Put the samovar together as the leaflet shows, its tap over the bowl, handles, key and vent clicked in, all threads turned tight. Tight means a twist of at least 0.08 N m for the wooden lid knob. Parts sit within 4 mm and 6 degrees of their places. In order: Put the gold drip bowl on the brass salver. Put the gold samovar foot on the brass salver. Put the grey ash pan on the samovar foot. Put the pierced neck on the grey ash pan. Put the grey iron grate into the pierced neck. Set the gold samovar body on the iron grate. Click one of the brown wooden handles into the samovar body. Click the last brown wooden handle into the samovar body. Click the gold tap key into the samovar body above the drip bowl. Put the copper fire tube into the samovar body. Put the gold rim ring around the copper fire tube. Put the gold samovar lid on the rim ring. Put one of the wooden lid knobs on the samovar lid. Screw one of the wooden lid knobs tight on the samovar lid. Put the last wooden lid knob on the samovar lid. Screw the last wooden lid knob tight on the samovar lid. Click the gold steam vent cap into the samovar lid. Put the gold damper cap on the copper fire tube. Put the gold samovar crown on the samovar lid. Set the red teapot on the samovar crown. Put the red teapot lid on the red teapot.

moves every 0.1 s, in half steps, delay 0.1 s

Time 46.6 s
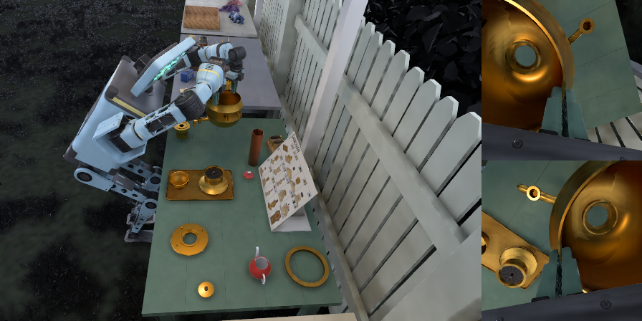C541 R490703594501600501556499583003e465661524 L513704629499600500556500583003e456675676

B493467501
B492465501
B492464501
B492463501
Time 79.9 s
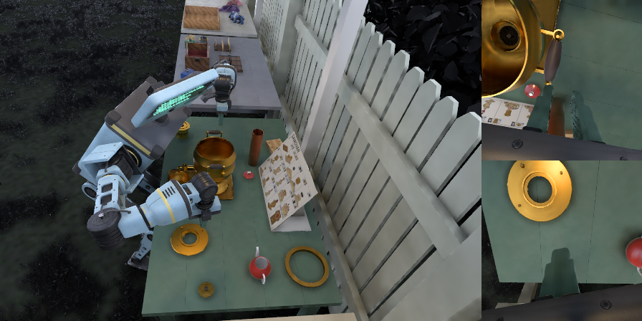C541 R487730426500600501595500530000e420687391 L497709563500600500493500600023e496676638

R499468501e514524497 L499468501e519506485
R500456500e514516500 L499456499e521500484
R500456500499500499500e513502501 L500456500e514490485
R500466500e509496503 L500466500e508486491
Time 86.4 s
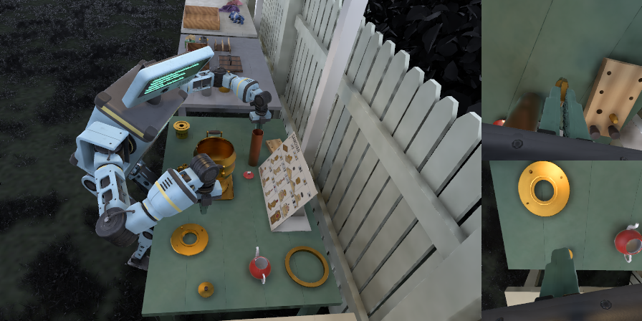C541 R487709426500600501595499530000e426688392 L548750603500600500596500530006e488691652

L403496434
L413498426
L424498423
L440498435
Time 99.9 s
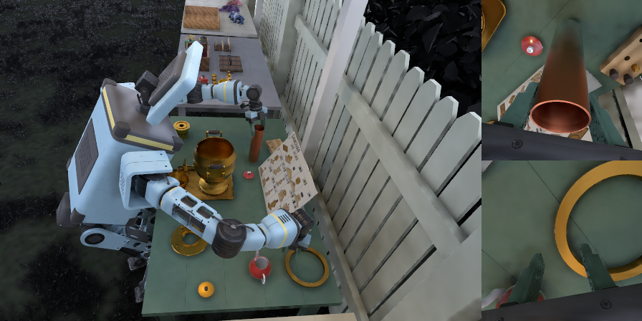C541 R577768423501600500593499463046e508696392 L548726572519594472581500559059e461688598

L485368486501518499500e506424473
L478374480501520499500e502426472
L469376471499524499500
L455382463500526500500
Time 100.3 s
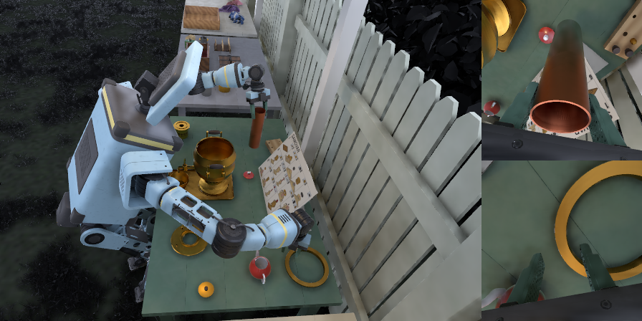C541 R577768423501600500593499463046e508696392 L544698569516594470588500547059e463671592

L443392452500530500500
L430412440500532500500
L417432428499534499500e477472525
L410448424499532499500e464466535
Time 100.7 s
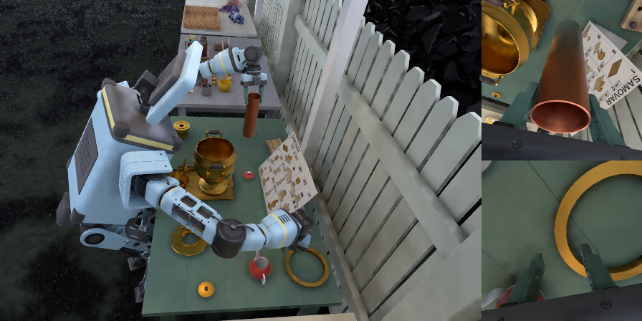C541 R577768423501600500593499463046e508696392 L532675558508594467597501526059e461660589

L404456421500528500500e468466528
L403462420500524500500e478476518
L401468416500524500500e486484509
L407494421499528501500e496500507
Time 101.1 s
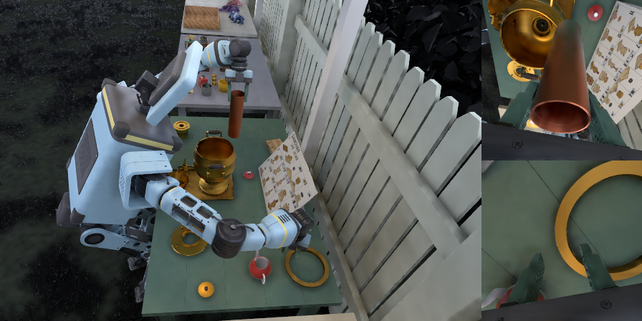C541 R577768423501600500593499463046e508696392 L514666543502594466600500507059e455653595

L413528426499532501500e503520511
L436572448499526501500e506540520
L470606477499516501500e508564529
L493626496e505576535
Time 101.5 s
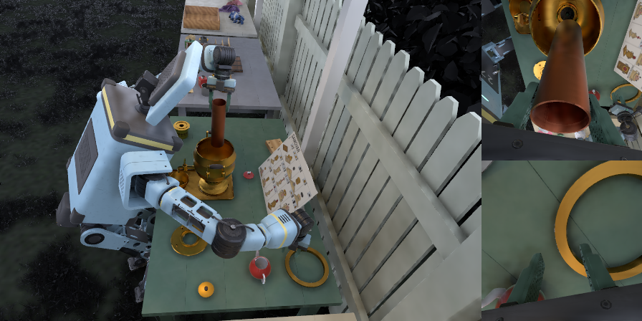C541 R577768423501600500593499463046e508696392 L493670526494594467599500483059e455657598

L501626501e500570533
L500608500
L499580499
L499546499
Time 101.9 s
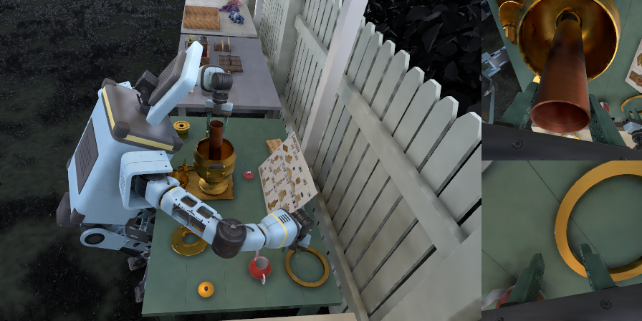C541 R577768423501600500593499464046e508696392 L492697525493594466598500480059e455672604

L499518501
hold
hold
hold
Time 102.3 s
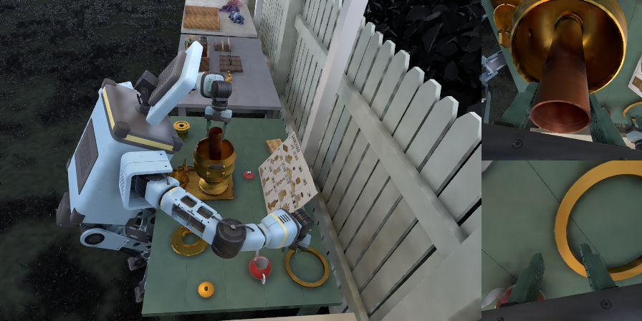C541 R577768423501600500593499463046e508696392 L492703525493594466598501480059e455676605

L500512500
L500526500
L499530501
L499526501
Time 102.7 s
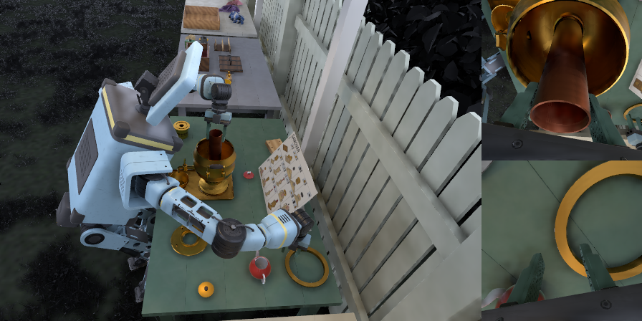C541 R577768423501600500593499463046e508696392 L492707525493594466598501480059e455678606

L500522500
L499516499
L500508500
hold
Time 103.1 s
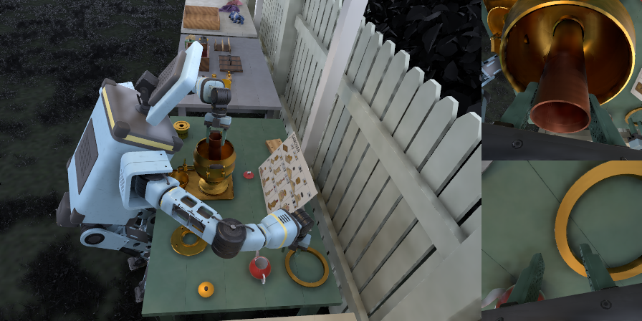C541 R577768423501600500593499463046e508696392 L492712525493594466598500480059e455681606

hold
hold
R500522500
R500542500
R500548500
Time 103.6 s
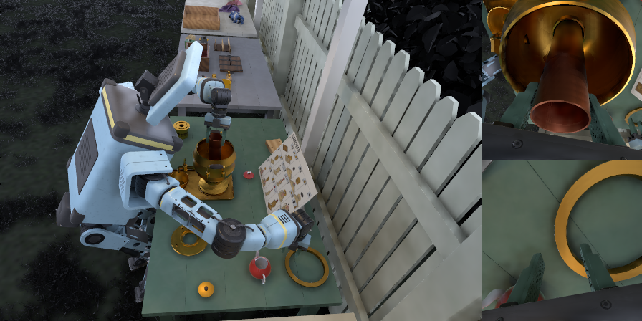C541 R577770423501600500593499463046e508697392 L492712525493594466598500480059e455681606

R501542499
R500534500
R500526500
R500514500
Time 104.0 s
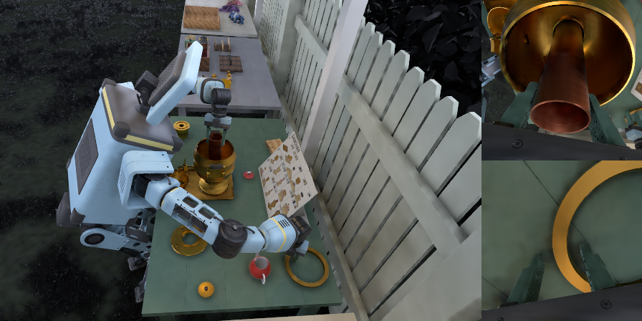C541 R577779423501600500593499463046e509701394 L492712525493594466598501480059e455681606

hold
R500500500
hold
R500500500500500500460 L500500500500500500517
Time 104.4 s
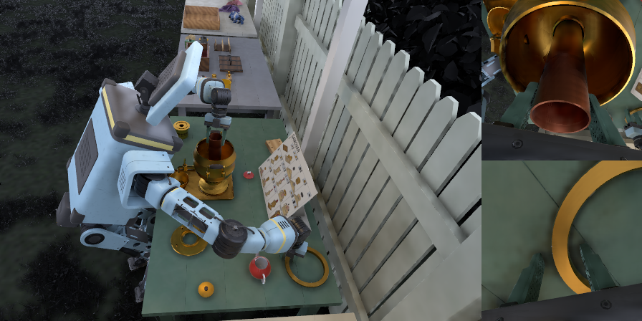C541 R577781423501600500593499464046e509701395 L492712525493594466598500480059e455681606

R500500500500500500460
R500500500500500500460
hold
hold
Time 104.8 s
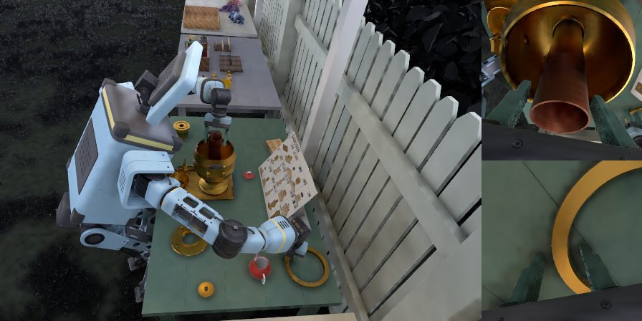C541 R577781423501600500593499464046e509701395 L492712525493594466598500480076e455681606

hold
R500500500500500500462
hold
hold
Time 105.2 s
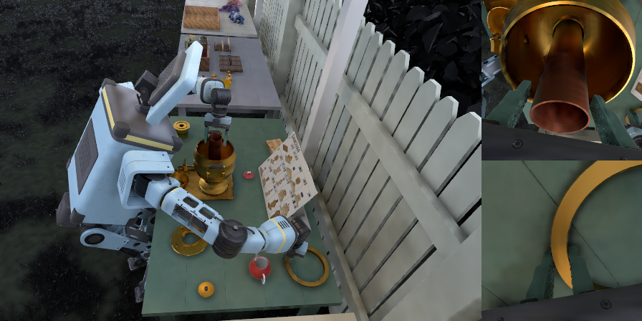C541 R577781423501600500593499463019e509701395 L492712525493594466598500480076e455681606

hold
R500494500 L500496500
R500466500500502500500 L500468500e500476497
R499432501 L499436504e498458496
R497400503500504497500 L490424529
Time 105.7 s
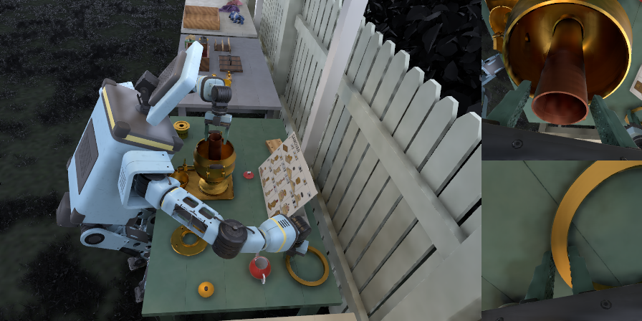C541 R577776423501600500593499463018e509700394 L492707525493594466598501480076e455679606

R495382506499506499500e492454479 L482438560501500501493
R491372513500506500500e495452485 L478484591507500498500
R487372520500506500500 L473532611514500497495
R481376526499506499500 L470556614516500498500e433528566
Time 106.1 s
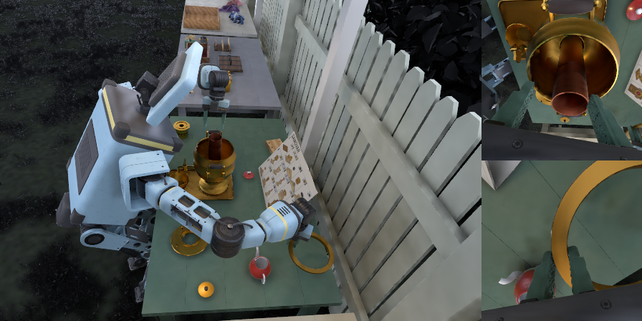C541 R575751425501600500591499459018e507691389 L489699541494595470598500481064e449674612

R471380536499506499500 L471562610516500498495e426526562
R459392549500508500500 L471564610513500498500
R451402564500510500500 L471566610513500498495
R437432576499514499500 L471570610513500498500
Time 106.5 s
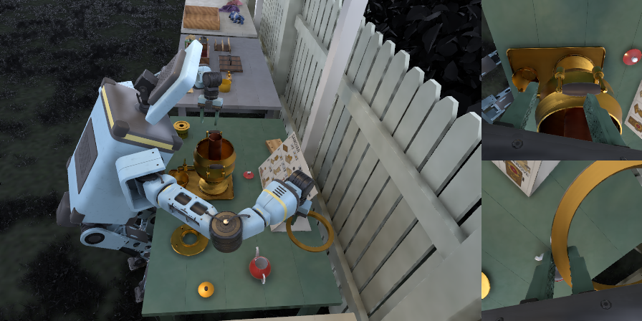C541 R568726434502600500588498453018e506682388 L482713565496598479598500481054e432680626

R429444590500516497500 L474562610511500497495
R424458596499514499500 L471564610513500498500e419522531
R423464597499510499500 L471564610513500498496e419514525
R423468597500508500500 L471564610513500498500
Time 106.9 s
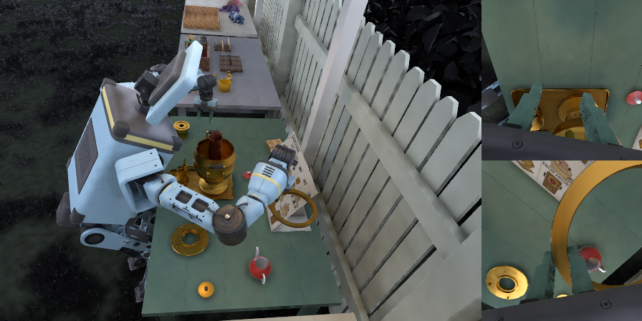C541 R552715454503600499583497444018e508679392 L476728590497599488598501481045e414687635

R423466597500508500500 L472562608511500497495
R421470599500508500500e529474560 L474562607511500497500
R423468597500508500500e528464570 L474558601511500500500
R423468597500508500500e521448571 L479546581508500500500
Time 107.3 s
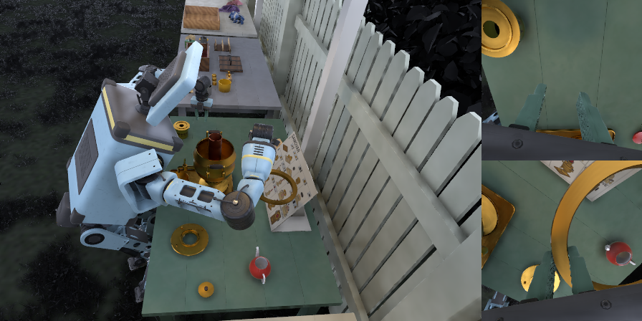C541 R537709473503600499579497439018e514675403 L471740611499600495598500480040e398691638

R421468599500508500500e518446580 L486532556507500498500
R420470597499508499500e516452591 L492518529
R423466597499508499500
R423468597500508500500 L500500500
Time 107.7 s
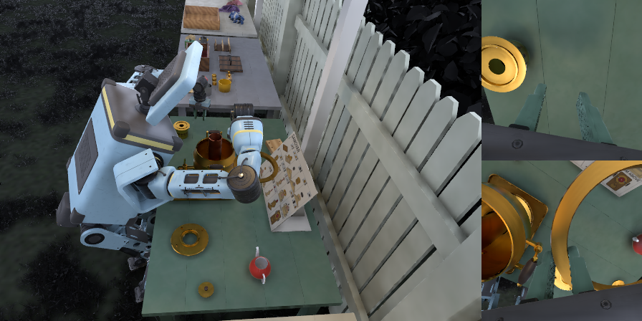C541 R518701497503600498575496434018e519664420 L467747624499600500598501480040e391692638

R424468596501508499500
R422468595501508499500
R421470596499508499500e475456608
R423474597499510499500
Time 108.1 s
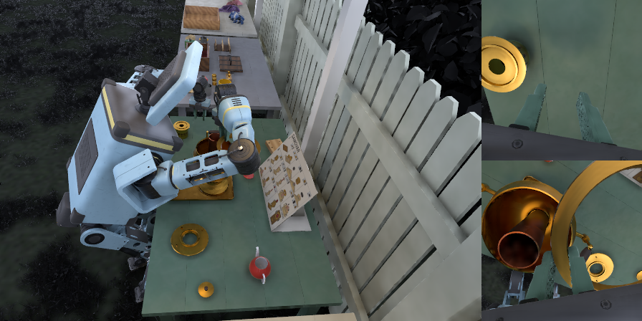C541 R501694518503600498570496429018e518656443 L467747624499600500598501480040e391692638

R423482597499514499500
R425506592500512500500
R433538580501508499500
R459578552
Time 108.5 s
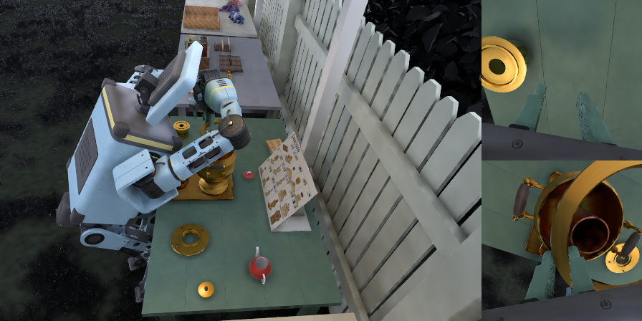C541 R484693539503600496563495423018e510649467 L467747624499600500598501480040e391692638

R485600522500502500500
R497592503
R501566499
R501532499
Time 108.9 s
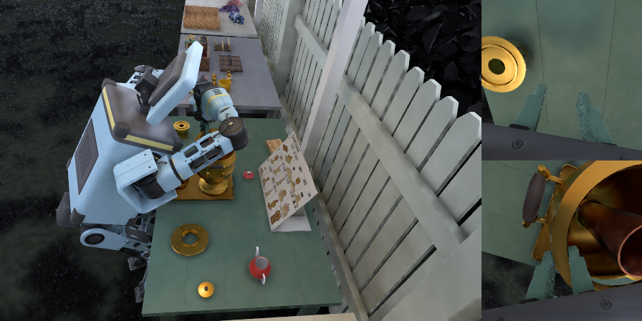C541 R480712544503600497562495422018e510657476 L468747624499600500598501480040e391692638

R501508499499500499500
hold
hold
R499506499501500496500
R499514499504500493500
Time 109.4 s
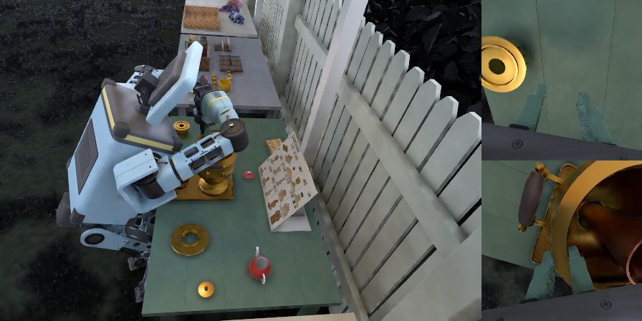C541 R480714544504600496562495422018e511659476 L467747624499600500598501480040e391692638

R500516500505500494500
R503514500
R501514499500500497500
R500514500
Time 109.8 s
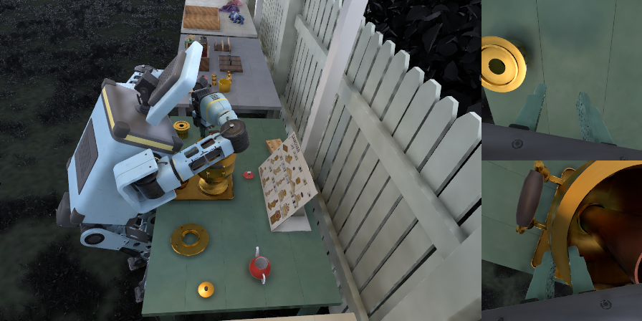C541 R480717544507600499562495422018e511660476 L467747624499600500598501480040e391692638

hold
hold
R500502500
hold
R500502500501500501511
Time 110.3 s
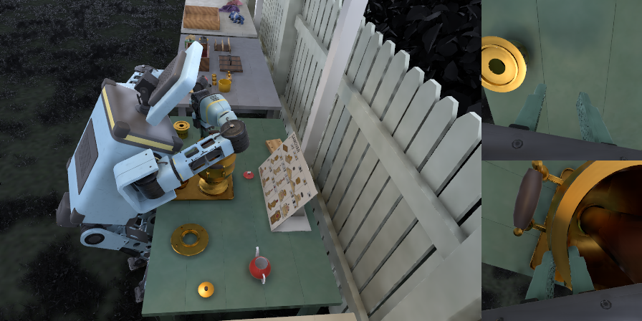C541 R480720544508600499562494422018e511661476 L467747624499600500598501480040e391692638

hold
hold
hold
R500496500e498490496
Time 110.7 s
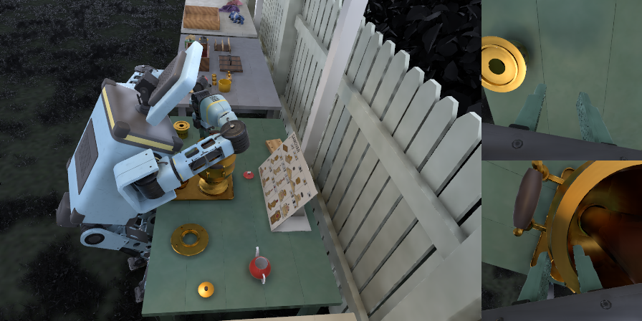C541 R480720544507600499562495422029e511661476 L467747624499600500598501480040e391692638

R500470500
R504438498499500499500
R515412492
R532402486500500500511
